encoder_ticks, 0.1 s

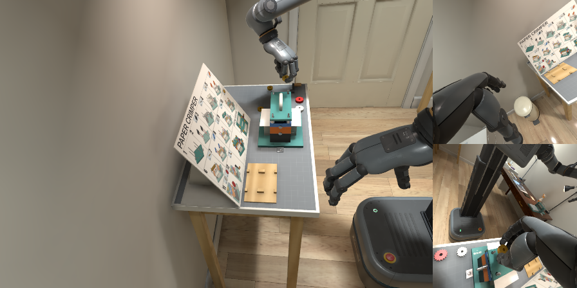R joints 72 49 -70 69 124 -93 -102, 577 -180 995, -1 1 -100, -70 71 1, 17, tips 17 29 123, 25 63 125, 6 62 125, -14 42 56. L joints -25 88 38 105 -92 67 -172, 479 426 1160, 0 0 -100, -100 -1 0, 96, tips 17 13 122, 29 -106 123, 6 -107 125, -18 -107 121. Torso joints 727. Base. Camera 643 778 1609, 17 -70 -69, -99 -10 -14
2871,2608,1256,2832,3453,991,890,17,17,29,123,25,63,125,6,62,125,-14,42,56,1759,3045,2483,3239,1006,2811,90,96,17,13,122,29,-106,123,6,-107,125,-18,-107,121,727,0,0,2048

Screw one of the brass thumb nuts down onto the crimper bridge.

2866,2562,1239,2808,3423,956,800,2,18,42,120,25,58,123,6,55,122,-13,42,57,1758,3044,2482,3240,1005,2810,90,96,17,13,122,29,-106,123,6,-107,125,-18,-107,121,728,0,0,2048
